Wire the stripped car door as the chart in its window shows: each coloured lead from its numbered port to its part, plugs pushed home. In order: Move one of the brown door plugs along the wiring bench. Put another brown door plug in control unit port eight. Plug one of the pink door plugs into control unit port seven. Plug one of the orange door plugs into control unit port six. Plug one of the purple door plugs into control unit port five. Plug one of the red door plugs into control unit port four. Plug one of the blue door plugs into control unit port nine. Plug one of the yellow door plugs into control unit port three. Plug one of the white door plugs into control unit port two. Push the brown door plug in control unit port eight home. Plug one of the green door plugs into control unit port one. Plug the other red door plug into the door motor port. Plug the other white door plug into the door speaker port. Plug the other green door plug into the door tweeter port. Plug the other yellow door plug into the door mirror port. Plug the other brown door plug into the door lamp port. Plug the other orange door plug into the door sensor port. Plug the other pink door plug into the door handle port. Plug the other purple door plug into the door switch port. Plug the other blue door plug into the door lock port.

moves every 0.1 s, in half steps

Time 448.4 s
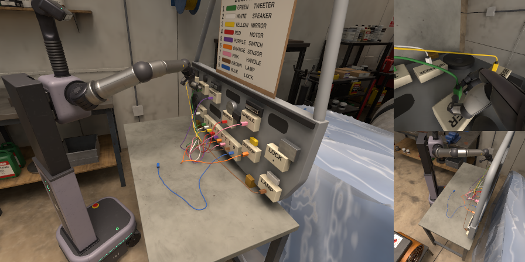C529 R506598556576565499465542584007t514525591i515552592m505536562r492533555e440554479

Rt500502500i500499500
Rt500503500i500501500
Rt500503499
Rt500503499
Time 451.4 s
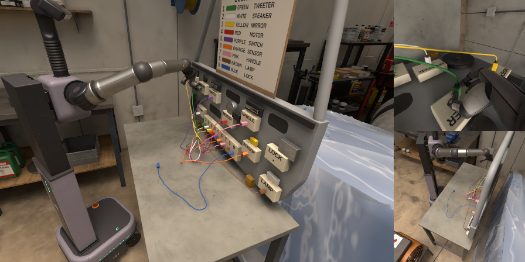C529 R507598557576565499465542584003t518528590i515551592m505537553r492536547e440555480

R484482500t500497500i500503500e498492486
R466466497t500496501i500504500
R447454493t499493501i499507499m500500502r500499502
R432450485t498494501m500500505r500499504
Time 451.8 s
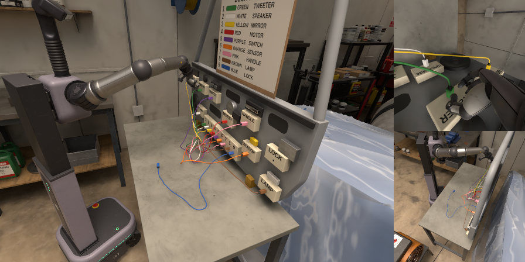C529 R502593557576565499465542584012t517523591i515557592m505537554r492535548e440552477

R430452479t497496500i499503500m500499506r500498505
R441462478m500499506r500499505
R456474483m500500505r500500504
R473486491r500500503
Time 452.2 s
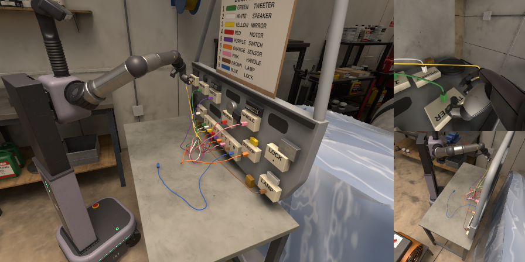C529 R492587553576565499465542584015t515520591i514559592m505536561r492534554e437547470

hold
hold
Rr500500501
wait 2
B499498500
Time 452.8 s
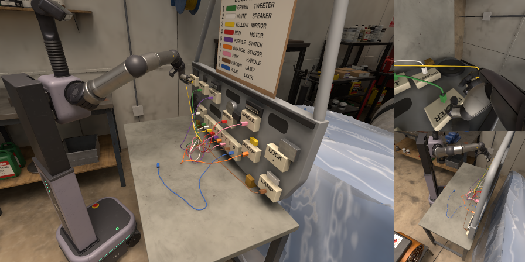C529 R492586553576565499465542584015t515520591i514559592m505537562r492534556e437547469

B496493500
B492485500
B488477500
B483469500
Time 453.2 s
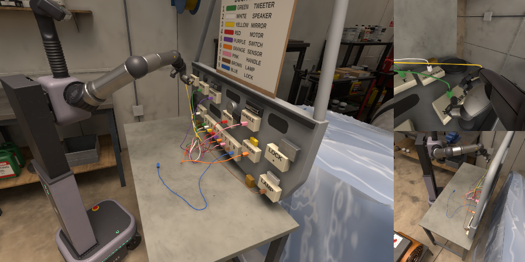C529 R494586546576565499465542584015t515520591i514559592m505537562r492534556e439547463

B479462500
B476455500
B473450500
B470445501
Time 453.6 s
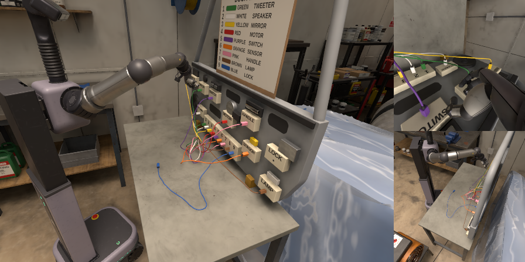C529 R503587526576565499465542584015t515520591i514559592m505537562r492534556e447547444

B468441501
B467438500
B465437500
B465436500
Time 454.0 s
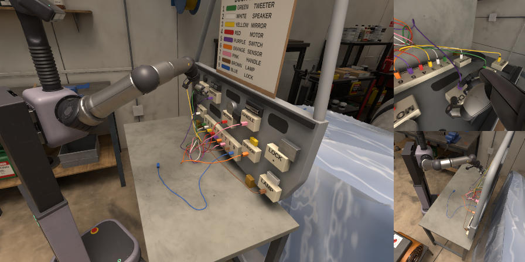C529 R514587499576565499465542584015t515520591i514559592m505537562r492534556e458547418

B465436500
B466437500
B467439500
B469442500
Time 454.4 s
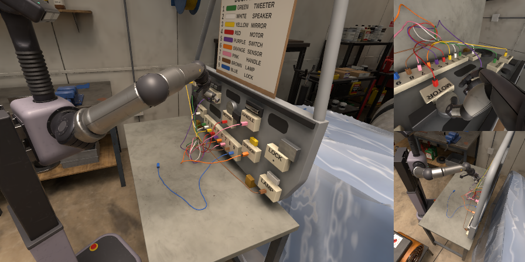C529 R526586471576565499465542584015t515520591i514559592m505537562r492534556e470547390

B471446501
B473452501
B477458500
B481464500
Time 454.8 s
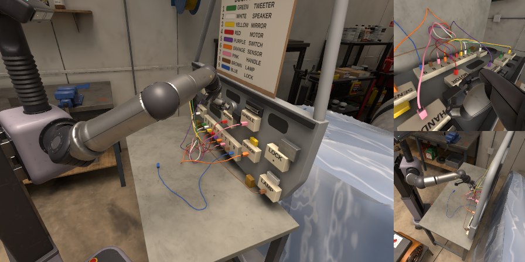C529 R534586451576565499465542584015t515520591i514559592m505537562r492534556e479546369

B485471500
B488479500
B493487500
hold
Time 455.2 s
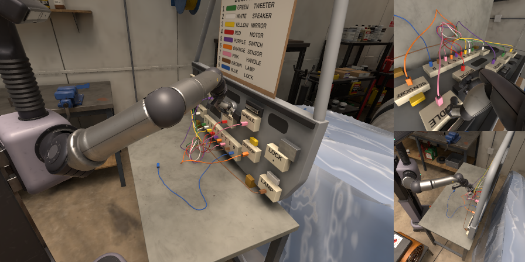C529 R538586443576565499465542584015t515520591i514559592m505537562r492534556e483546359

hold
R495502505 B500500500
R484510502502494501500
R471522499504486501500
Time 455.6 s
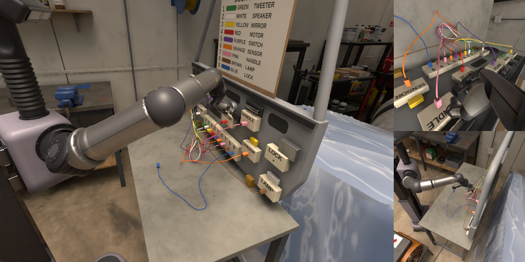C529 R536587444575566501463541583015t515520591i514559592m505537562r492534556e483547358

R445540504507474504500
R423558512509464504500
R407570516512456507500
R401574516512454507500
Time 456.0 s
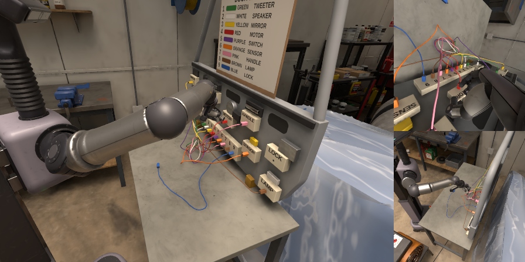C529 R524597446572567519446536576015t515520591i514559592m505537562r492534556e485550352

R401576516513454509500
R401576516511454510500
R405574517511454510500
R411570515509456510500
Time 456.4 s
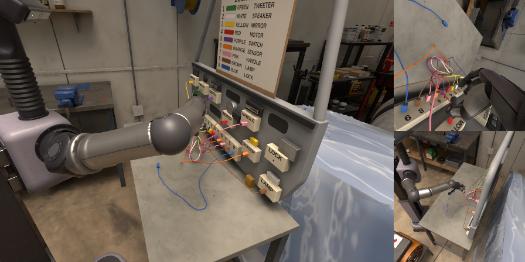C529 R508610450560568541426528561015t515520591i514559592m505537562r492534556e488557348

R413566515509458512500
R413566515507458513500
R407568516507456513500
R403572517507454513500
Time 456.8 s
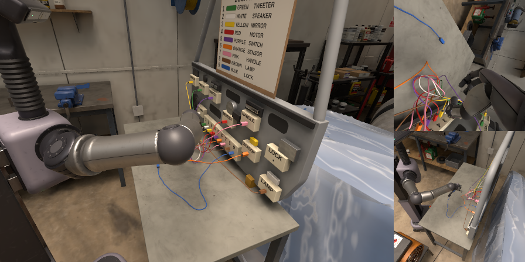C529 R493621453543570557412520542015t515520591i514559592m505537562r492534556e490564348

R401574516506452513500
R401574518506452513500
R401574518506452515500
R400574520504452515500
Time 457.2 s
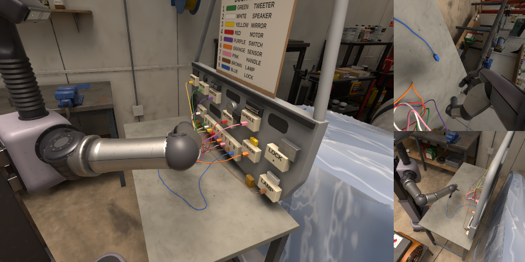C529 R476634456520570568402512517015t515520591i514559592m505537562r492534556e492573354

R402574520502452516500
R402576520502452514500
R411584522502456514500
R421592521501460512500
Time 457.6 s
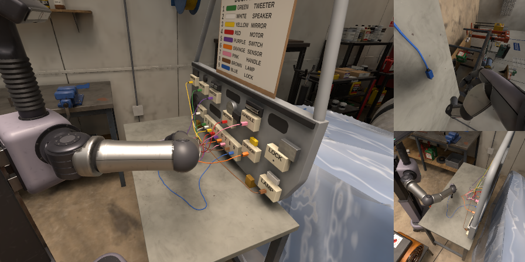C529 R460647460495570571401503490015t515520591i514559592m505537562r492534556e493583365

R446592516501472510500
R467586509500484506500
R486570504501494502500
R494552500
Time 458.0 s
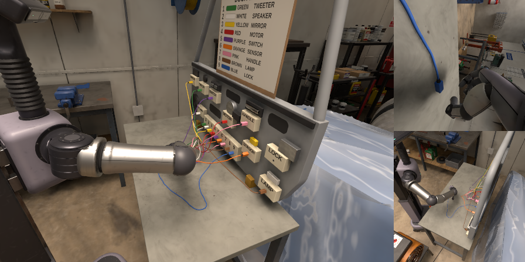C529 R454661461486570570402500480015t515520591i514559592m505537562r492534556e491594373

R498530499
hold
hold
R498500501
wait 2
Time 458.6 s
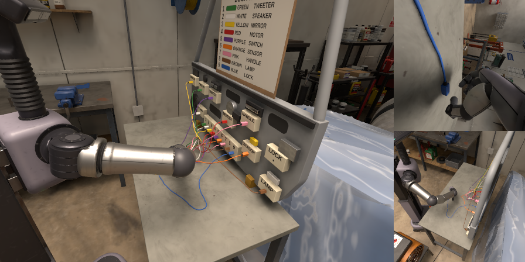C529 R454664461486570570402500480015t515520591i514559592m505537562r492534556e490596373

R497512503498502499500
R495526505496502499500
R495534505496502499500
R495532503496502499500
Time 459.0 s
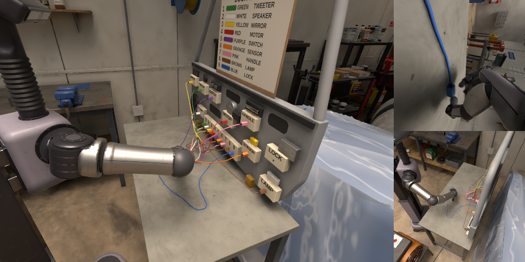C529 R454668462487571569402500481015t515520591i514559592m505537562r492534556e490597375

R499524502
R498516501
R498510501
hold
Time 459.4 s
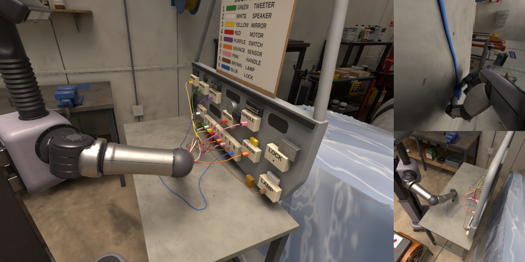C529 R454671462487572568402500482015t515520591i514559592m505537562r492534556e489599376

hold
hold
Rt500504500i500496500
Rt500505500i501495500
Ri501495500
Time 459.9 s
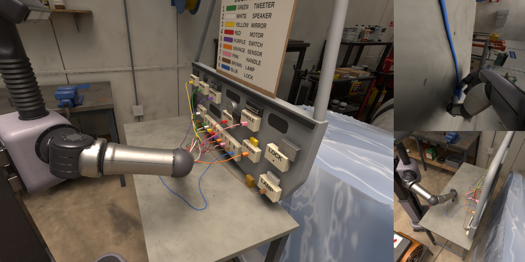C529 R454672462487572568402500482010t515524591i515555592m505537562r492534556e489599376

Ri501495500
Ri500495500
Rt500502500i500495500
Rt500502500i500495500
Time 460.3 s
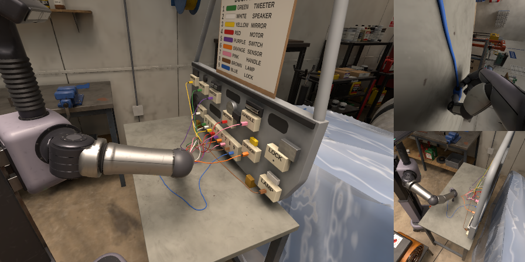C529 R454671462487572568402500482005t515526591i515550592m505537562r492534556e489599376

Rt500499499i500499499
Rt501508496i502492495m500500499r500500499
Rt502517491i504485489m500500497r500500497
R498496501t503522487i505481485
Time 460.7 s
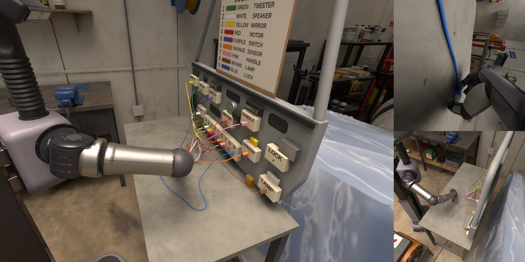C529 R454671462487572568402500482004t515526590i515549591m505537560r492534554e489599376

R498490501m500500497
R498478501t503522486i505479484m500500497r500500498
R498462501r500500498
R498450501m500500497r500500498e509478485
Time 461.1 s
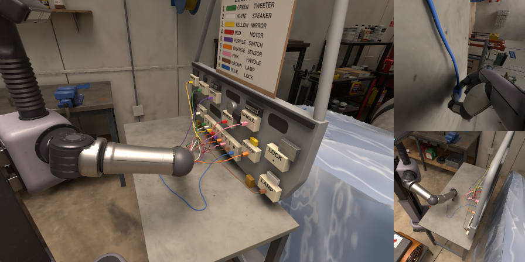C529 R454668462487572568402500482003t516527591i515549592m506537557r492534551e489598376

R496450501e507482488
R498460501m500500498r500500498e506482490
Rm500500498r500500498
R498488501
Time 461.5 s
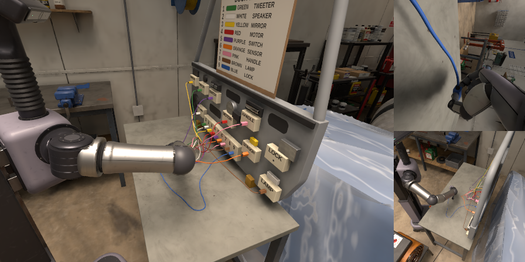C529 R454662462488572568402500482003t516527591i515549592m506537554r492534549e490594374

Rm500501498r500501498
hold
hold
R498484499
R499468496500502500500t501522485r499501499
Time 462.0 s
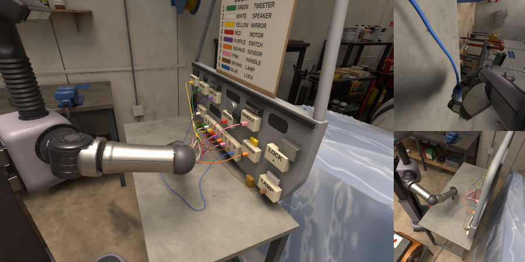C529 R454661462487572568402500482004t516527591i515549592m506538553r492535547e491594374

R506440484501506502500
R516422467501512504500
R531416444500520506500
R541422427500528508500
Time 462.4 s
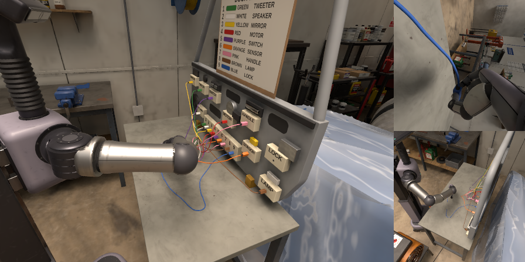C529 R457650458490572569401499488004t516527591i515549592m506538553r491536547e493587366

R548430415500532508500
R549436411500534508500
R552438406501534510500
R553442403501536510500
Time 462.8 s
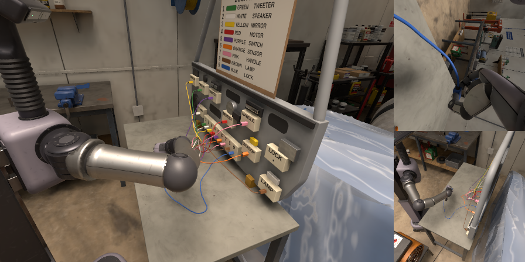C529 R465639443501571570400494507004t516527591i515549592m506538553r491536547e491582343

R558452398503538510500
R561464393503540510500
R562478391503542512500
R561488393503540512500
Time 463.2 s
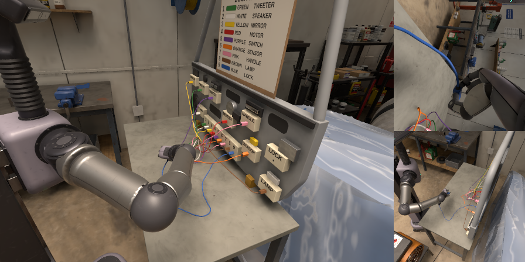C529 R476632425512570570405487529004t516527591i515549592m506538553r491536547e481584319

R559496395504540509500
R560498397504540509500e406516411
R560500397504540509500
R561502395504540509500
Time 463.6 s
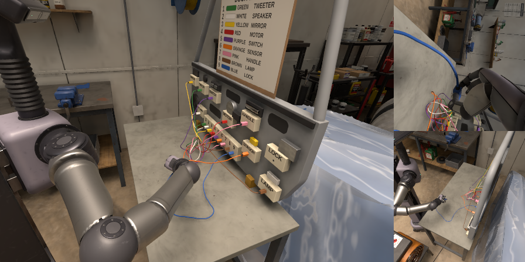C529 R487631407524569568416481550004t516527591i515549592m506538553r491536547e465588303

R563510392506540507500
R564520390508542506500
R563534392508542508500
R562544399508540506500
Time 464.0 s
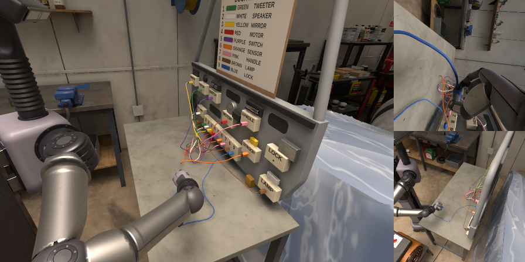C529 R498634388537568563431475568004t515527591i515549592m506538553r491536547e449591295

R557552404506538507500
R555556409506536507500
R553556411507536504500
R550554414507534504500
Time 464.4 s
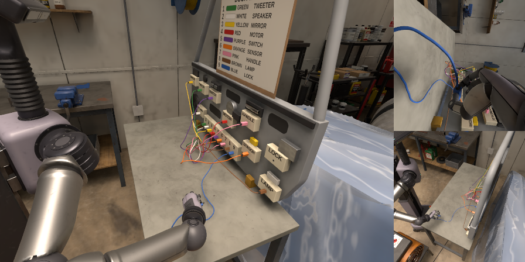C529 R508643372547567557448469579004t515527591i515549592m506538553r491536547e441597293

R545544428505530503500
R539530450505522503500
R540502485502514501500
R546476517
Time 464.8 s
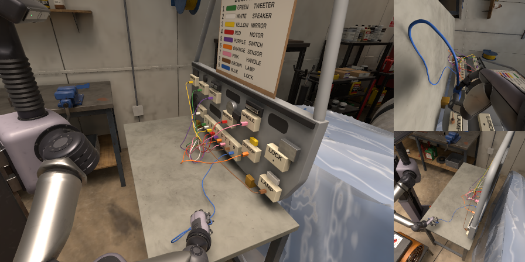C529 R515649362554566552460466585004t515527591i515549592m506538553r491536547e439601294

R557450543
R567436559
R574428567
R579424570
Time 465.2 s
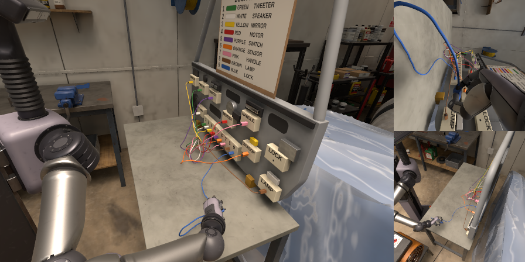C529 R526640370555566552461466585004t515527591i515549592m506538553r491536547e449598296

R582420574
R584416575
R582418576
R577420573
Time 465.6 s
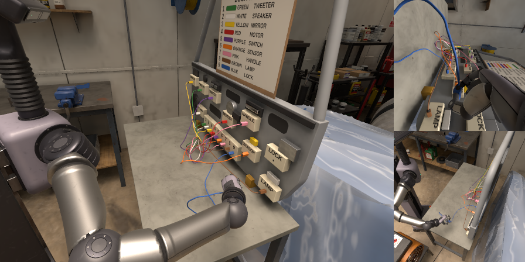C529 R540627382554566552461466585004t515527591i515549592m506538553r491536547e464592303

R576424569
R576428567
R577442563
R573460555
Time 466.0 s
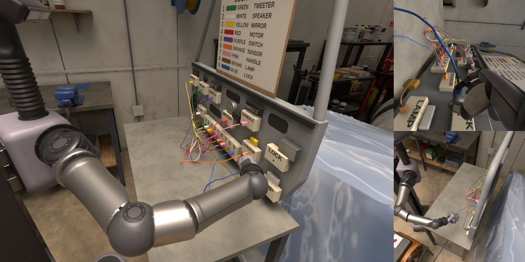C529 R553615393554566552461465585004t515527591i515549592m506538553r491536547e477586314

R568482544
R558498532
R545506523
R531506517
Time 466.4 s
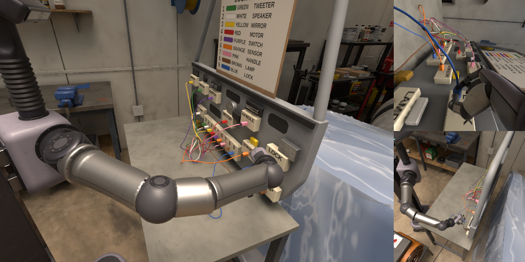C529 R564613399554566552461465585004t515527591i515549592m506538553r491536547e485581326

R517502510
hold
hold
Rt501521486i505478482r500501500
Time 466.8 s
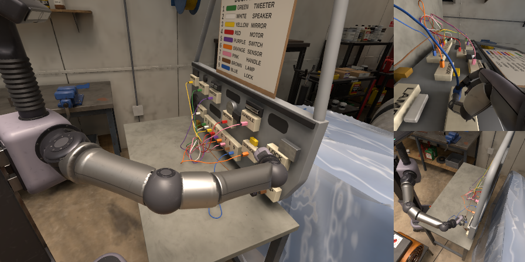C529 R566614400555566552461466585004t515527591i515549592m506538553r491536547e486580329

hold
hold
hold
hold
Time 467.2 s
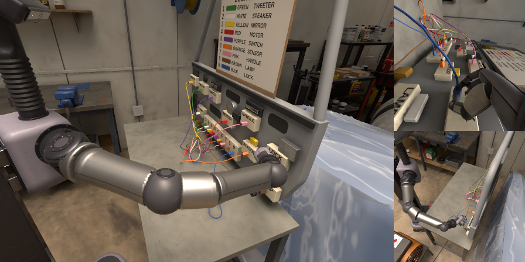C529 R566614400555566551461466585004t514527591i516549592m506538553r491537547e486580329

R502500501498502501500
R507500502499504502500
R509502504
R507500504499504502500
